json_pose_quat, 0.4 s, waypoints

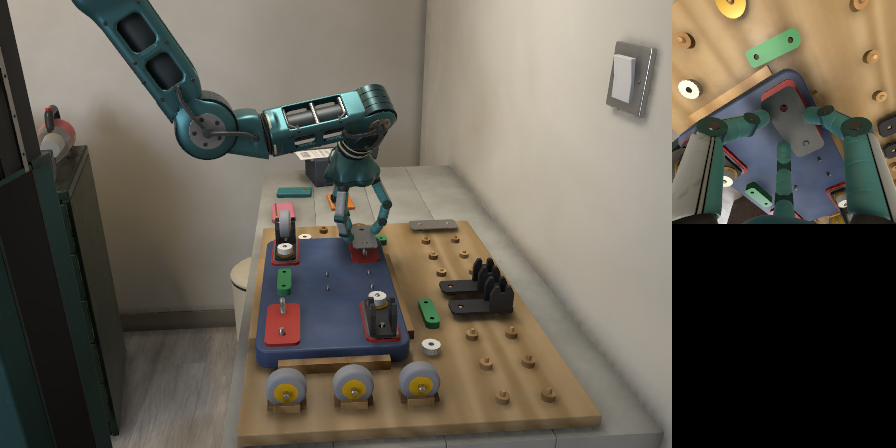R 447 199 889, 6 1 -100, 62 -79 3, 44, tips 0 -28 152, 29 17 153, -26 15 152. Base. Camera 497 -789 1323, -8 91 -40, 100 8 -1
{"arm": {"position": [0.447, 0.199, 0.889], "rotation": [0.007, 0.945, 0.326, 0.029], "gripper": 0.044, "thumb": [0.000, -0.028, 0.152], "index": [0.029, 0.017, 0.153], "middle": [-0.026, 0.015, 0.152]}, "base": [0.000, 0.000, 0.000]}

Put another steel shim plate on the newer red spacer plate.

{"arm": {"position": [0.447, 0.199, 0.878], "gripper": 0.030, "thumb": [0.000, -0.025, 0.151], "index": [0.019, 0.011, 0.150], "middle": [-0.020, 0.012, 0.150]}, "base": [0.000, 0.000, 0.001]}
